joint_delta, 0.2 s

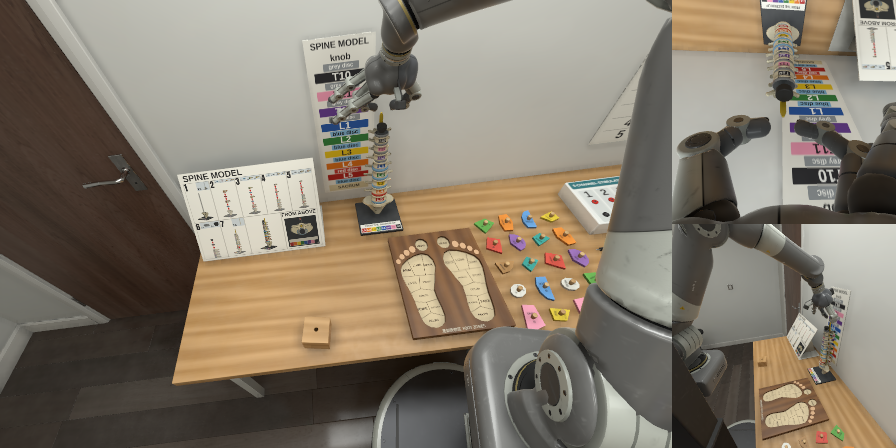R joints 92 28 34 92 -42 49 -72, 321 -633 430, 12 -41 -90, 98 22 3, 28, tips 0 -29 158, 30 124 157, 0 23 160, -30 124 157. Torso joints 854. Base. Camera 310 97 858, 14 -62 -77, -99 -13 -8

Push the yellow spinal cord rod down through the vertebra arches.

R488521486503491472521494t500502500i500499501m500498499r500499501
